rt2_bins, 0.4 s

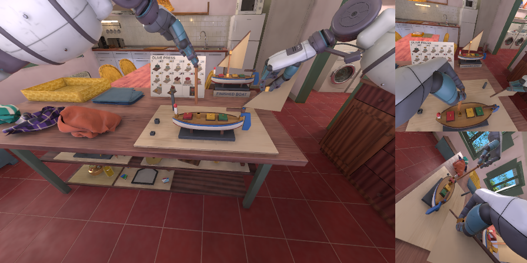R 822 -242 231, 41 3 -91, 8 99 7, 0, tips 22 45 153, 24 75 155, 9 56 79. L 785 56 334, 5 -59 -80, -100 -10 1, 0, tips 21 -44 153, 25 -66 156, 9 -55 79. Base. Camera 267 6 411, 79 6 -61, 7 -100 0

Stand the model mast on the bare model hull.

0 128 128 128 128 128 128 255 128 128 128 128 128 128 128 128 128 126 121 106 129 129 130 255 128 128 128 128 128 128 128 128 128 128 128 128
